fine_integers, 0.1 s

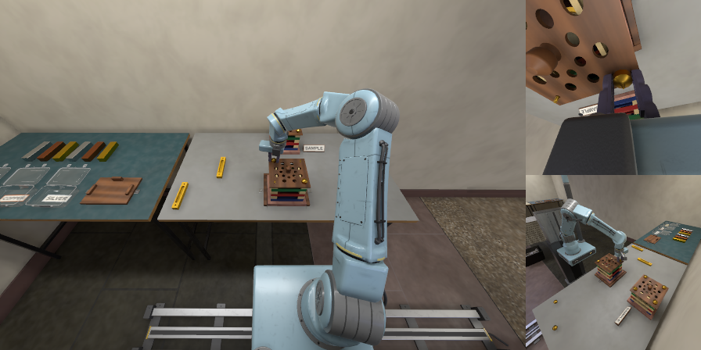R 599 121 159, -1 0 -100, 22 98 0, 24. Base. Camera 18 184 713, 66 0 -75, 0 -100 0
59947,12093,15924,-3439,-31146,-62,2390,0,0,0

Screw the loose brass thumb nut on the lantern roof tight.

59543,12291,15925,-10103,-29673,-87,1503,-2,12,1
